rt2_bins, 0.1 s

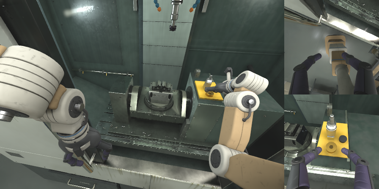R 494 -521 1222, 67 -24 -70, -34 -94 0, 53, tips 0 -35 146, 0 34 147. L 294 80 1231, 0 0 -100, 0 -100 0, 55, tips 0 36 146, 0 -36 146. Base. Head -15 40. Camera 98 -24 1628, 74 -20 -64, -26 -97 0

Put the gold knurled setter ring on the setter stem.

0 131 127 123 128 128 128 147 128 128 128 128 128 128 128 128 128 128 128 128 144 128 128 128 128 128 128 128 128 128 128 128
